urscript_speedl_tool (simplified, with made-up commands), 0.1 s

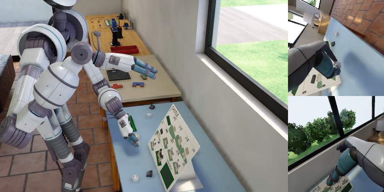R -19 506 1207, 57 60 55, 76 -14 -63, 119, tips 21 -14 152, 30 130 154, 6 130 155. L -50 1071 1486, 54 83 11, -21 1 98, 12, tips 21 -34 153, 23 -80 154, 9 -54 81. Base. Camera 1135, 0 46 89, 100 0 0

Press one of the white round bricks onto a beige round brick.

right: speedl(in_tool([0.000, 0.000, 0.000, 0.00, 0.00, 0.00]), a=5)
right: rq_move(0)
right: set_thumb([0.000, 0.000, 0.000])
right: set_index([0.000, 0.000, 0.000])
right: set_middle([0.000, 0.000, 0.000])
left: speedl(in_tool([0.002, 0.164, -0.033, 0.35, -0.02, 0.56]), a=5)
left: rq_move(255)
left: set_thumb([0.000, 0.000, 0.000])
left: set_index([0.000, 0.000, 0.000])
left: set_middle([0.000, 0.000, 0.000])
set_base([0.000, 0.000, 0.00])
